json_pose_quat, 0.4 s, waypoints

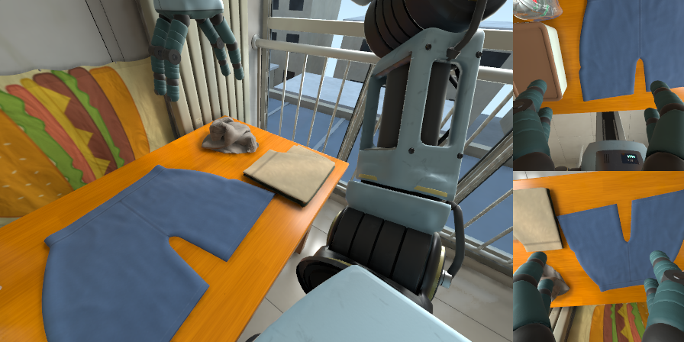R 403 -251 427, 0 0 -100, 0 100 0, 112, tips 19 -66 131, 19 66 131, -19 66 131, -19 -66 131. L 513 93 407, 0 0 -100, 0 -100 0, 112, tips 19 66 131, 19 -66 131, -19 -66 131, -19 66 131. Base. Head -48 42. Camera 111 -60 526, 50 -55 -67, -74 -67 0
{"right": {"position": [0.403, -0.251, 0.427], "rotation": [0.002, 0.000, -1.000, 0.001], "gripper": 0.112, "thumb": [0.019, -0.066, 0.131], "index": [0.019, 0.066, 0.131], "middle": [-0.019, 0.066, 0.131], "ring": [-0.019, -0.066, 0.131]}, "left": {"position": [0.513, 0.093, 0.407], "rotation": [0.000, 1.000, 0.000, -0.002], "gripper": 0.112, "thumb": [0.019, 0.066, 0.131], "index": [0.019, -0.066, 0.131], "middle": [-0.019, -0.066, 0.131], "ring": [-0.019, 0.066, 0.131]}, "base": [0.000, 0.000, 0.000], "head": [-0.837, 0.732]}

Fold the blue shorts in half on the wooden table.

{"right": {"position": [0.402, -0.252, 0.428], "rotation": [0.001, 0.000, -1.000, 0.000]}, "left": {"position": [0.512, 0.092, 0.408], "rotation": [-0.001, 1.000, 0.000, -0.001]}, "base": [0.028, 0.035, -0.042]}
